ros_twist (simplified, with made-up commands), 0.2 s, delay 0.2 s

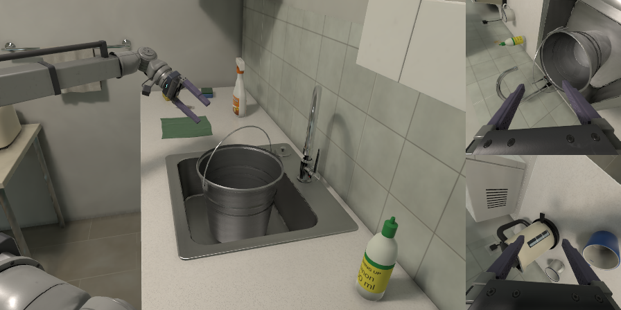R 124 -739 199, 8 -64 -77, 22 76 -61, 80. L 790 -181 250, 5 -83 -55, 18 55 -81, 80. Camera 38 -740 628, 75 44 -50, 52 -86 2

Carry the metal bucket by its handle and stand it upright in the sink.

finished: true
